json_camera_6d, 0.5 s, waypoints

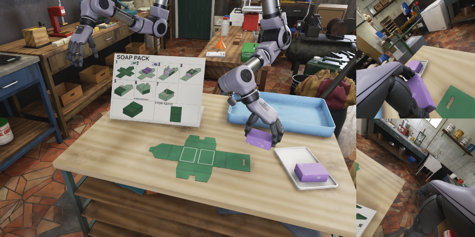R -392 -256 1073, 1 85 53, -38 49 -78, 96, tips 15 -12 123, 26 105 124, 5 106 125, -16 106 122, -40 102 103. L 287 67 864, 2 85 53, -84 -27 47, 80, tips 15 -1 125, 25 -95 126, 5 -96 125, -15 -96 122, -37 -90 109. Base. Camera 1467, -1 -85 -53
{"right": {"position": [-0.392, -0.256, 1.073], "rotation": [0.926, 0.193, -0.325, -0.378, 0.492, -0.784], "gripper": 0.096, "thumb": [0.015, -0.012, 0.123], "index": [0.026, 0.105, 0.124], "middle": [0.005, 0.106, 0.125], "ring": [-0.016, 0.106, 0.122], "little": [-0.040, 0.102, 0.103]}, "left": {"position": [0.287, 0.067, 0.864], "rotation": [-0.547, 0.454, -0.704, -0.837, -0.275, 0.474], "gripper": 0.080, "thumb": [0.015, -0.001, 0.125], "index": [0.025, -0.095, 0.126], "middle": [0.005, -0.096, 0.125], "ring": [-0.015, -0.096, 0.122], "little": [-0.037, -0.090, 0.109]}, "base": [0.000, 0.000, 0.000]}

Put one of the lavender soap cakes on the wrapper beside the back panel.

{"right": {"position": [-0.392, -0.255, 1.073], "rotation": [0.926, 0.192, -0.326, -0.378, 0.492, -0.784], "gripper": 0.096, "thumb": [0.015, -0.012, 0.123], "index": [0.026, 0.105, 0.124], "middle": [0.005, 0.106, 0.125], "ring": [-0.016, 0.106, 0.122], "little": [-0.040, 0.102, 0.103]}, "left": {"position": [0.144, 0.063, 0.876], "rotation": [-0.946, 0.179, -0.269, -0.323, -0.493, 0.808], "gripper": 0.065, "thumb": [0.016, -0.029, 0.125], "index": [0.024, -0.078, 0.127], "middle": [0.005, -0.088, 0.125], "ring": [-0.015, -0.092, 0.122], "little": [-0.038, -0.090, 0.109]}, "base": [0.000, 0.000, 0.000]}
